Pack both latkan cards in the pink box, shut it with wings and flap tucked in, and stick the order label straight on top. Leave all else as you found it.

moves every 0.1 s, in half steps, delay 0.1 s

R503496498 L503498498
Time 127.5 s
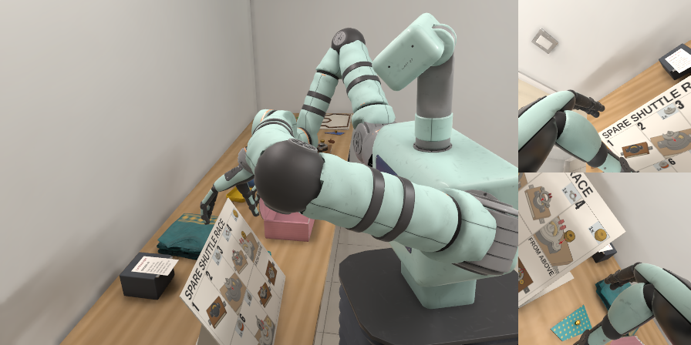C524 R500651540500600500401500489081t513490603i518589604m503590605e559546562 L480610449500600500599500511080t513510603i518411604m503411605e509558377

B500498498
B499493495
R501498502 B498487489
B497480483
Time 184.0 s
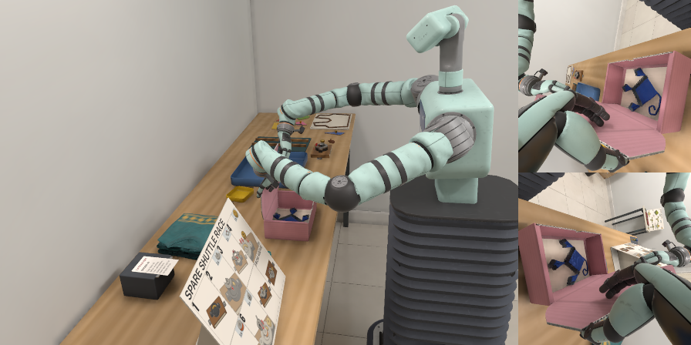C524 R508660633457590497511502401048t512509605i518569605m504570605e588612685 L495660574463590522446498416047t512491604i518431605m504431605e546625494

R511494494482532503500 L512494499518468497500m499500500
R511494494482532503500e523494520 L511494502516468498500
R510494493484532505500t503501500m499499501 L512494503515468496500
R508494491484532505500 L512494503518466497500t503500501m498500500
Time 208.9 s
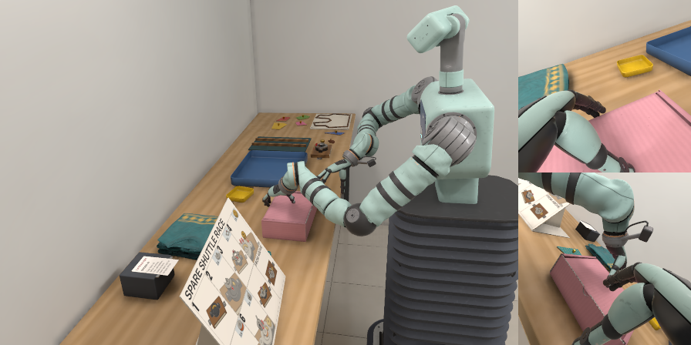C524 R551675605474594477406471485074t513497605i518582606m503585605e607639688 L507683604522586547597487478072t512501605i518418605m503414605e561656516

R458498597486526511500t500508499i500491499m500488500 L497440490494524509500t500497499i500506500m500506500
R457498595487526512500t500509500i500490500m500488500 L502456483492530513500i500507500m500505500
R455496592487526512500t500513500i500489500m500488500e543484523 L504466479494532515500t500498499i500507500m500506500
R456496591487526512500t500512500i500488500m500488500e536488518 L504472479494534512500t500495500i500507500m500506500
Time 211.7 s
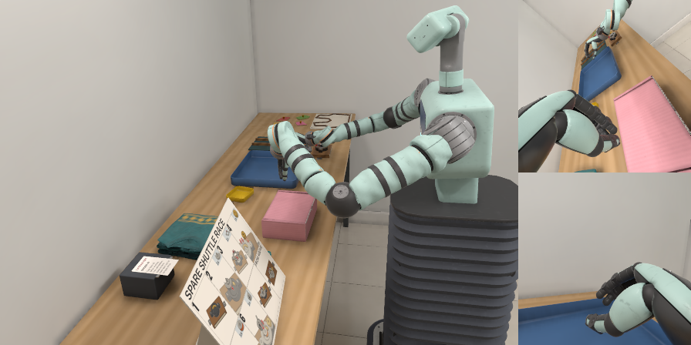C524 R513672708421560490457457580024t513521605i518557606m503557605e630641696 L511651583500600501508501400001t513469604i518457605m504454605e547633501

R502496496 Lt500496500
Lt500498500i500502500m500501500
Lt501490496i499508497m500503498
Lt502483493i499513495m500505497 B500501502
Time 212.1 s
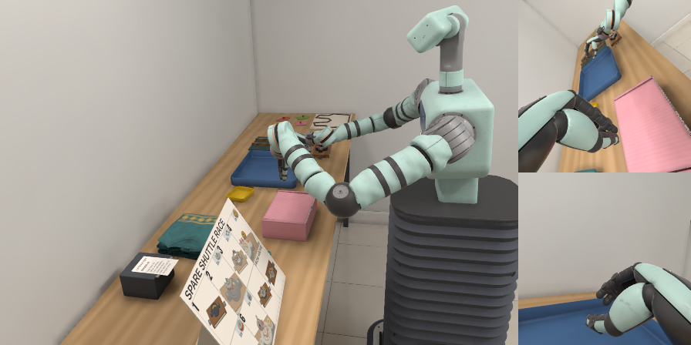C524 R513672707421560490457457580024t513521605i518557606m503557605e630642696 L511651583500600501509501400000t513466605i518457606m504458605e547633501

Lt502481492i499513494m500506497 B503503508
Lt502490497i498505498m500502500 B506507518
Lt501499500i499499500m500500501 B509510529
Lt502499499 B512514539
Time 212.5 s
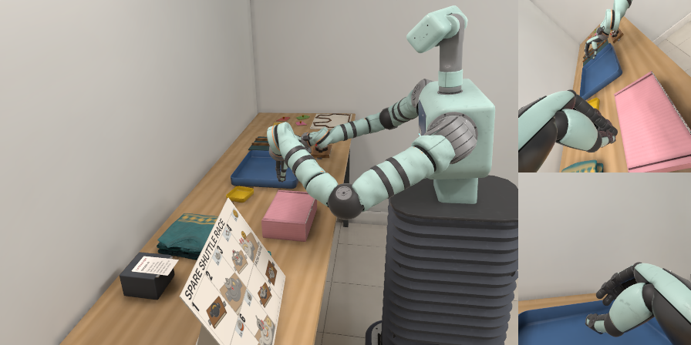C524 R506672701421560486454458578024t513521605i518557606m503557605e625642694 L509651576499600500512500401000t511463604i516459605m503459605e547633497

B515517548
Lt501498499 B517520557
B519523564
B521526570
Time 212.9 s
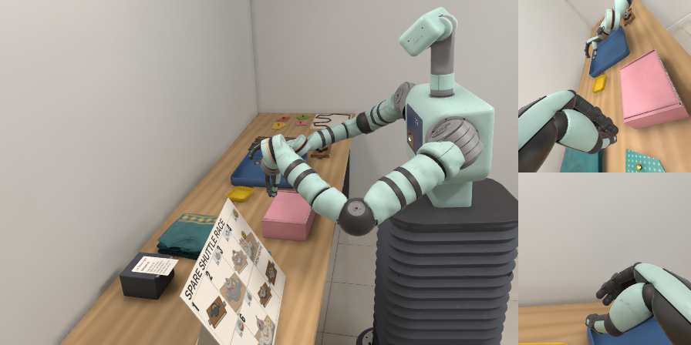C524 R479672671424560474442458570024t513521605i518557606m503557605e600642685 L501651549500600500528501404000t512464603i519458605m503459605e551633479

B522527574
B523528577
L503496498 B523528578
B523528577
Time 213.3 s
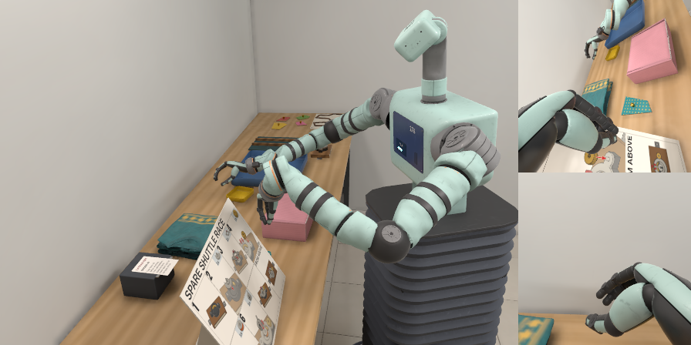C524 R448672621432560458428457555024t513521605i518557606m503557605e564642663 L498651507500600501549501413000t512464604i519458605m503459605e563633451

B522527575
B521526572
B520524566
B518521559
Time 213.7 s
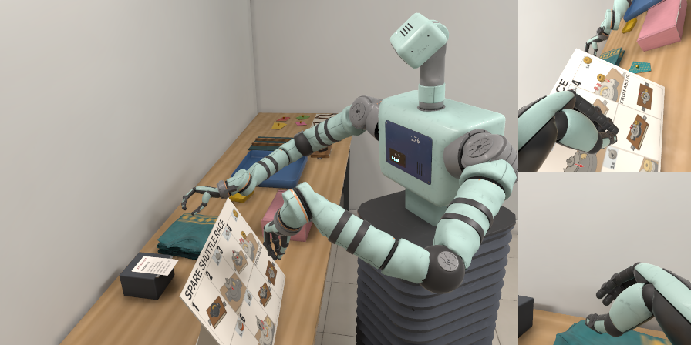C524 R430672567444560443417457537024t513521605i518557606m503557605e533642633 L504651467499600500568501426000t512464604i519458605m503459605e581632426

B515518552
B513515544
B510512534
B507508523
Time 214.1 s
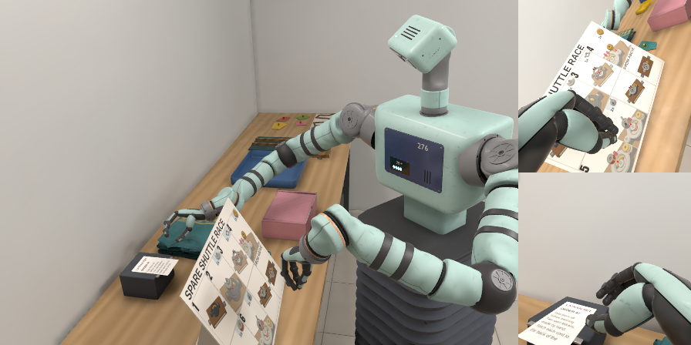C524 R425672529453560436413457524024t513521605i518557606m503557605e516642608 L514651441499600500578501437000t512464604i519458605m503459605e596632412

B504504512
hold
hold
hold
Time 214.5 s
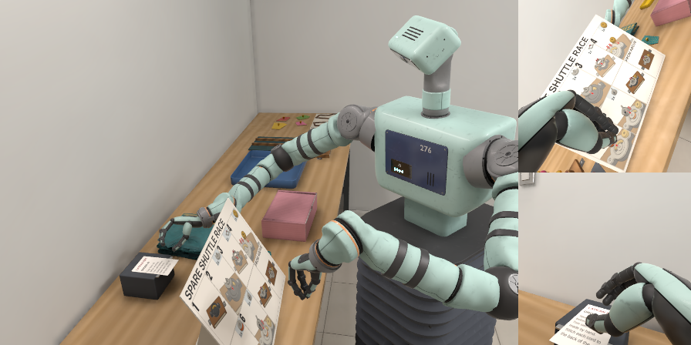C524 R425672521455560434412457521024t513521605i518557606m503557605e511641601 L516651436499600500580501440000t512464604i519458605m503459605e601632408

hold
hold
hold
hold
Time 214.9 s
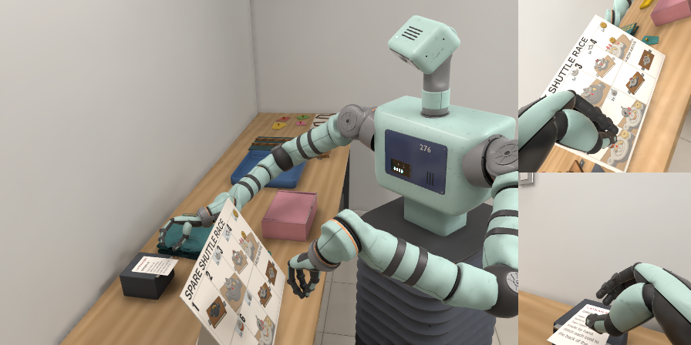C524 R425672521455560434412457521024t513521605i518557606m503557605e511642601 L516651436499600500580501440000t512464604i519458605m503459605e601632409

hold
R532498529 L502526503
R559498551502500499500 L502556503
R543496537 L502564503500500500500
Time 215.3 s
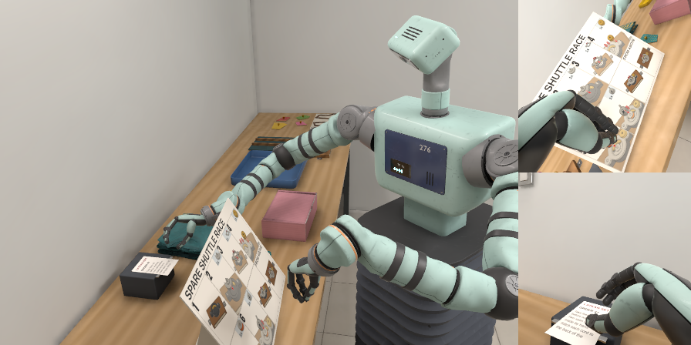C524 R429673525455561434412458522024t513521605i518557606m503557605e513642604 L516656436500600500580501440000t512464604i519458605m503459605e601634409

L502560503
R503498498 L500538500
hold
hold
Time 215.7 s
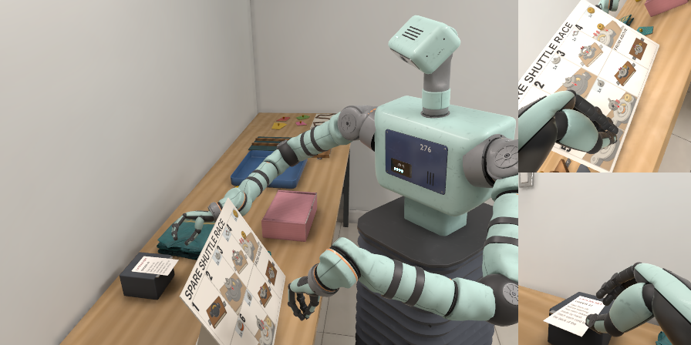C524 R433673528455561435412458521024t513521605i518557606m503557605e517641609 L516666437500600500580500440000t512464604i519458605m503459605e603641412

hold
R504494502 L506496501
hold
hold
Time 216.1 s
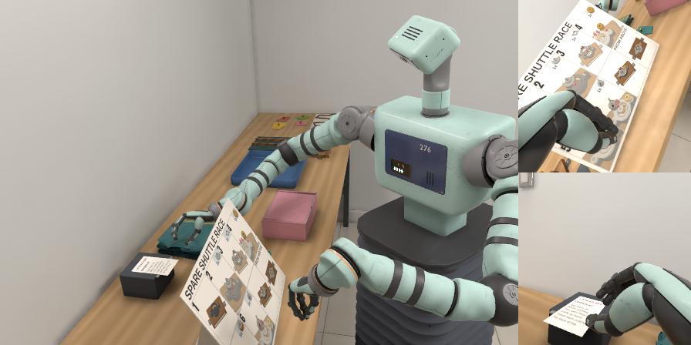C524 R433672528455561434412458521024t513521605i518557606m503557605e517641610 L516666437500600500580500440000t512464604i519458605m503459605e603641412

R501496502
R501496502
hold
hold
R504514479504500515500e506534475
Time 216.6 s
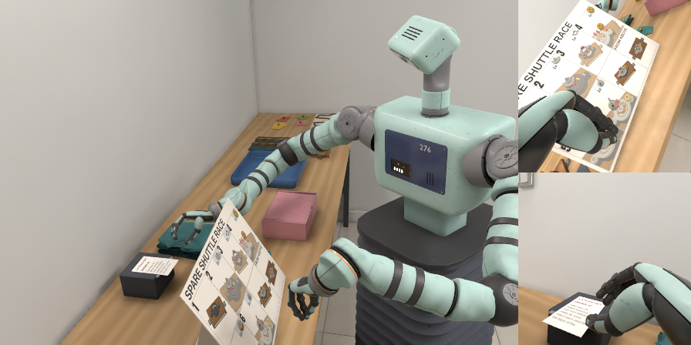C524 R432672528455561434412458521024t513521605i518557606m503557605e517641610 L516666437500600500580500440000t512464604i519458605m503459605e603641412

R506530458506500528500e518568448
R507534450505500534500e524578436 L502498499
R507536452507500535500e525568433 L502498499500502500500
R503536455507500532500
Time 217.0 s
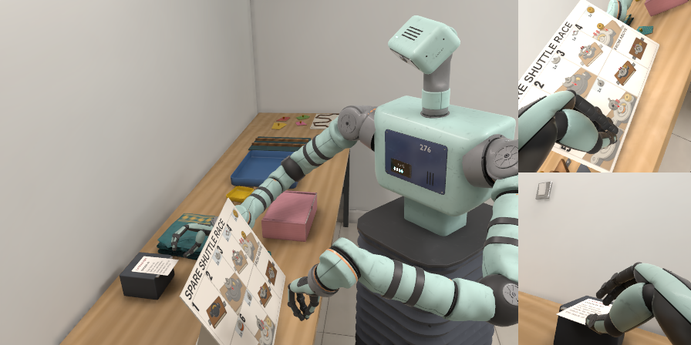C524 R433679520444553437422440519024t513521605i518557606m503557605e520652601 L516666437500600500580500440000t512464604i519458605m503459605e603641412

R497530460507500530500
R484518479505500519500
R472506499
R469498506e487496477
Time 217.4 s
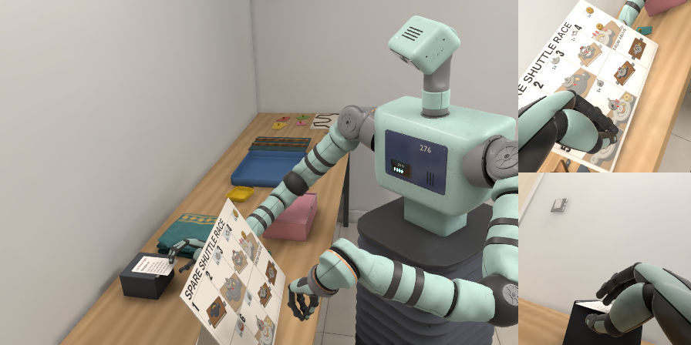C524 R429685514435545439434427516024t513521605i518557606m503557605e521660588 L516666437500600500579500439000t512464604i519458605m503459605e603641412

R475494507e510516467
R486496505e517520472
Re508510487
Lt500498499
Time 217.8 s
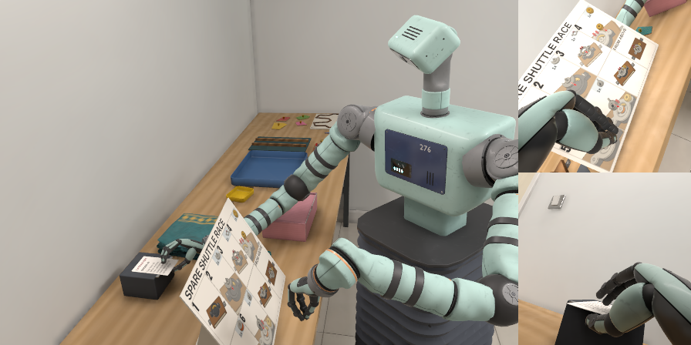C524 R424685515435546439433427516024t513521605i518557606m503557605e522661583 L516666437500600500579500439000t512464604i519458605m503459605e603640412

hold
Rt500503500i500496500m500497500
R503494500t500505500i500494500m500495500
R503492500t500505500i500494500m500495500
R501490502t500505500i500494500m500494500
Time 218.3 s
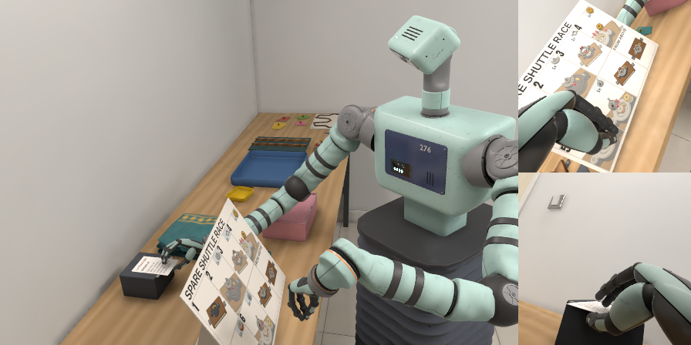C524 R425685515435546439434427516017t513524605i518553606m503554606e522662583 L516666437500600500579500439000t511464603i519458605m503459605e603641412

R501488502t500504500i500494500m500494500
R500486500t500504500i500494500m500494500
R500486500t500505500i500493500m500494500
R498484501t500505500i500494500m500494500
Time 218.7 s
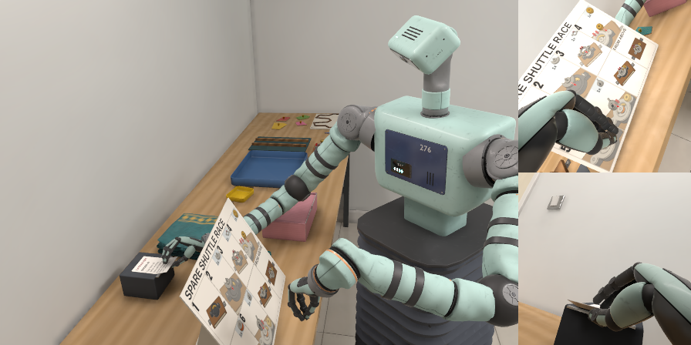C524 R424683515435546439434427516006t513529605i518547606m503547606e522662583 L516666437500600500579500439000t511464603i519458605m503459605e603641412

R498486501t500505500
R500490500t500505500 Lt501498499
Rt500502499i500497499m500498499
Rt501506498i499494498m500497498
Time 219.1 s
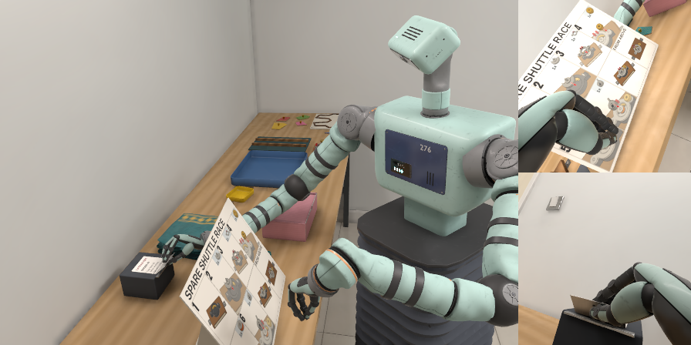C524 R423681515435546439434427516000t513532605i518543606m503544606e522662583 L516666437500600500579500439000t512465603i519458605m503459605e603641412

Rt501507497m500496498
R503496500t501508497i499494498
hold
R501490502 L503480500
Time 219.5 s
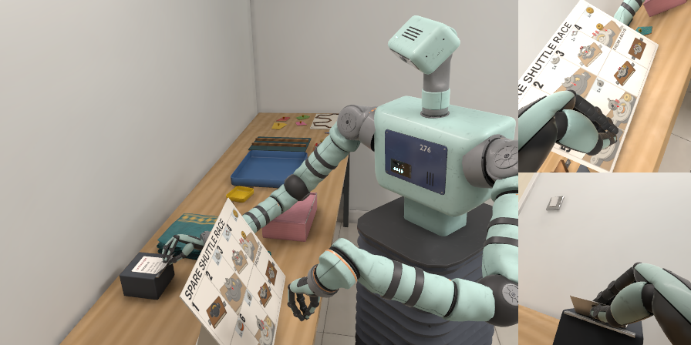C524 R423682515435546439434427516000t513532605i517541605m503543606e522662583 L516666437500600500579500439000t512465603i519458605m503459605e603641412

R501480502 L501452504
R503466500 L499436506
R504450499 L499430506
R508434501 L501444504
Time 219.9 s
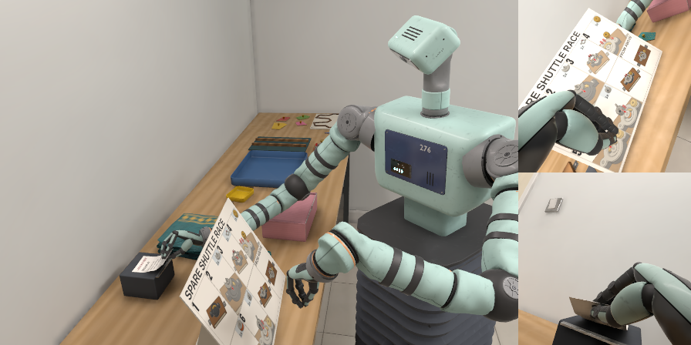C524 R423677515435546439433427516000t512532604i517541605m503543606e522662584 L515656437500600500579500439000t512465603i519458605m503459605e601636410

R513420500e491484527 L502472503
R509416506e479470536
R499424518e475462539
R482442539
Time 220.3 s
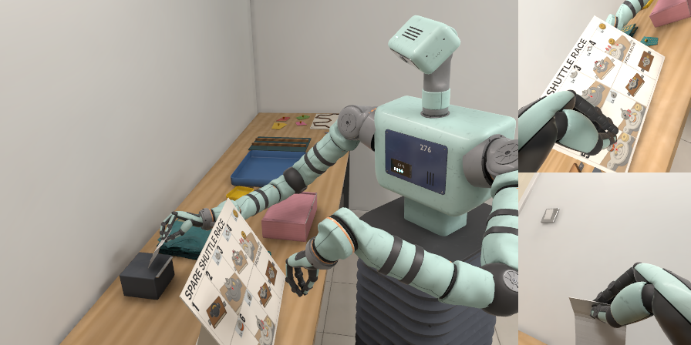C524 R424660516435546439434427516000t513532604i517541605m503542606e521658590 L515651438500600500579500439000t512465603i519458605m503459605e600632409

R465470559
R467488555
R483496528
hold
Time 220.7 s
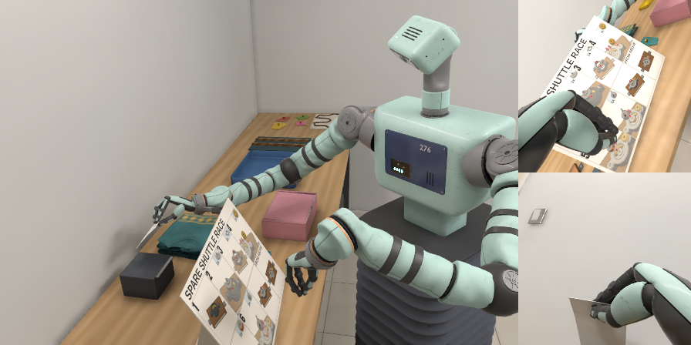C524 R418655527435546439434427516000t513532604i517541605m503542606e518652597 L515651438500600500579500439000t512465603i519458605m503459605e600632409

R503496500
hold
B499499498
B498498490
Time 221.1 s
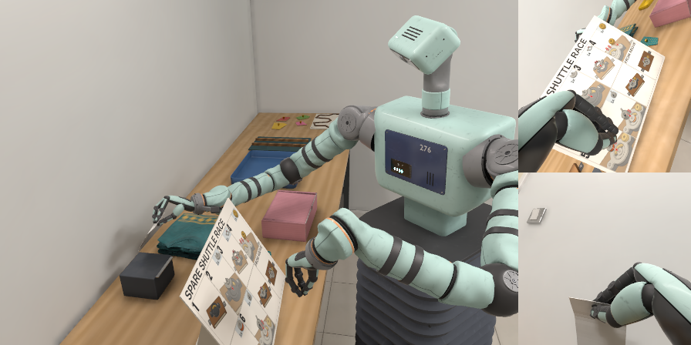C524 R418655527435546439434427516000t513532604i517541605m503542606e518652597 L515651438500600500579500439000t512465603i519458605m503459605e600632409

B496495479
B493492469
B490490459
B487489449
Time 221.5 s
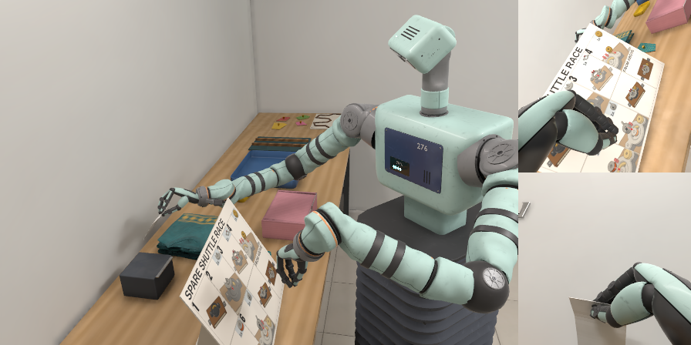C524 R419655544431546444435427521000t513532604i517541605m503542606e523652605 L509651448500600500575500433000t512465603i519458605m503459605e593632412

B485487441
B484485435
B483484430
B482483425
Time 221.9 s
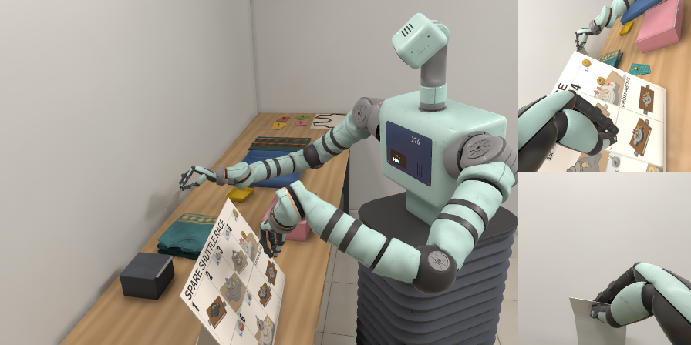C524 R429655589422546458440427533000t513532604i517541605m503542606e541652628 L499651478500600500561500421000t512465603i519458605m503459605e576632425

B481482423
B481482422
B481483423
B482483426
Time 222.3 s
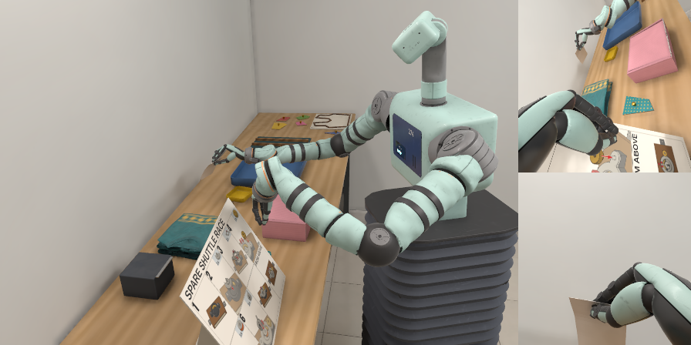C524 R452656642414546478449427546000t513532604i517541605m503542606e570652652 L494651517500600500540500408000t512465603i519458605m503459605e556632447

B483484430
Lt501497500 B484485435
B486486442
B488488450
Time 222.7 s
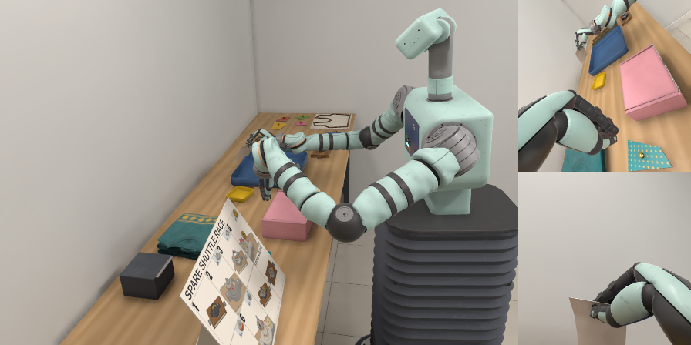C524 R482655682411546496460427556000t513532604i517541605m503542606e601652668 L498651551500600500520500402000t512465603i519458605m503459605e544632471

B490491459
B493493470
B495495481
B498498491
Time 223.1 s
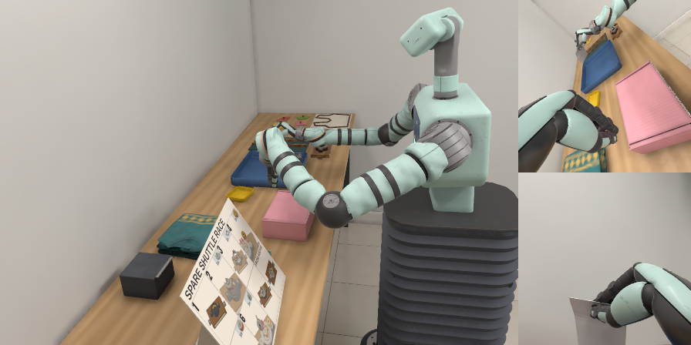C524 R502655701411545506467427560000t513532604i517541605m503542606e620652675 L503651569500600500509500400000t512464604i519458605m503459605e538632486

hold
hold
hold
hold
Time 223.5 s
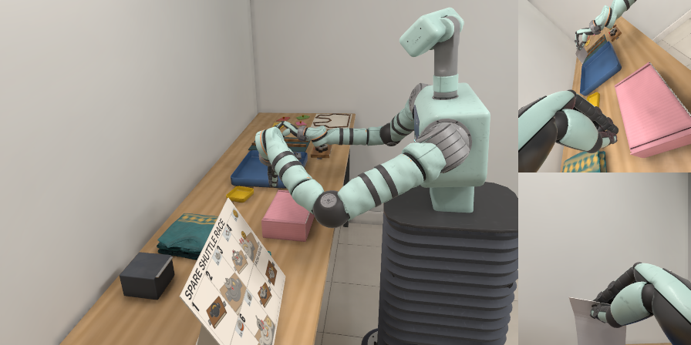C524 R503655702411546507467427560000t513532604i517541605m503542606e623652675 L503651570500600500508500400000t512464604i519458605m503459605e538632488

hold
hold
hold
Rt500508498 Lt500498499
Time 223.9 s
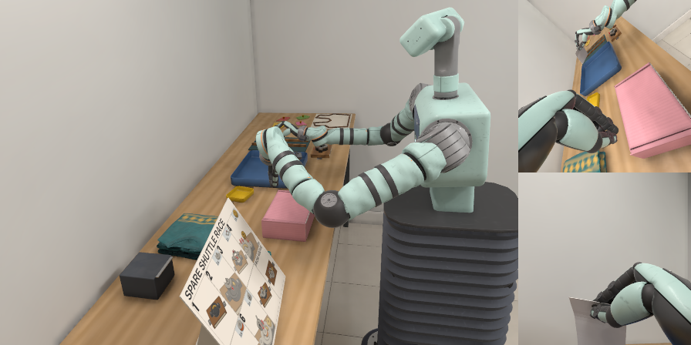C524 R504655703411546507467427560000t513532604i517541605m503542606e623652675 L503651571500600500508500400000t512464604i519458605m503459605e538632488

hold
R504496495 L503500498
R508496464500492500500 L502522496
R515496424500482500500 L499552496
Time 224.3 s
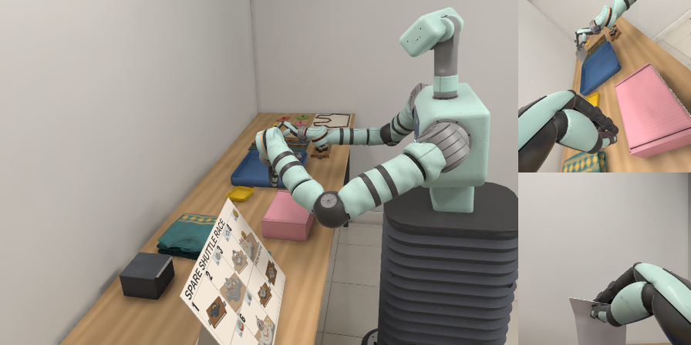C524 R504655701411546506467427560000t512532605i517541605m503542606e623652675 L503652571500600500508500400000t512464604i519458605m503459605e538632488

R518496401500478500500 L499570496
R517496397500476500500e521504501 L499572496
R516496395501474502500e516502501 L499546496
R517498397500474500500 L500514497t501498499
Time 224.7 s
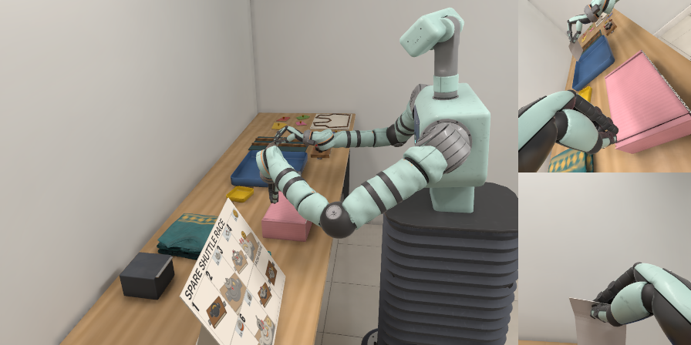C524 R507655680411546492457427553000t512533605i517541605m503542606e629654675 L502667570500600500508500400000t512464604i519458605m503459605e542640489

R518498398500476500500
R517498397500476500500
R517496397500474500500e498504497
R517496397500474500500e495502496
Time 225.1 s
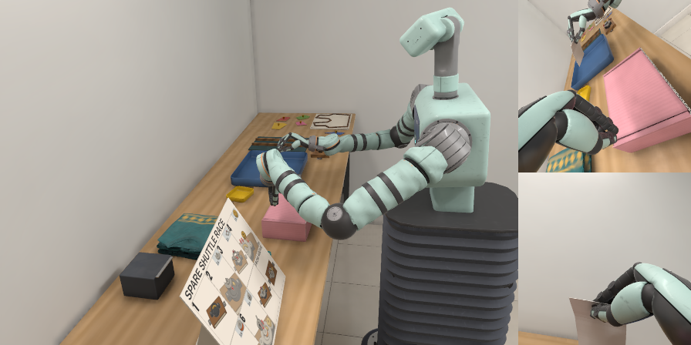C524 R510656657414546477449427545000t512533605i517541605m503542606e631655674 L502668570500600500508500400000t512464603i519458605m503459605e543641489

R515498398500476500500e491504494
R515498398500476500500e485504494 L502498499
R515498398500474500500e482506493
R517496397500474500500e478506491
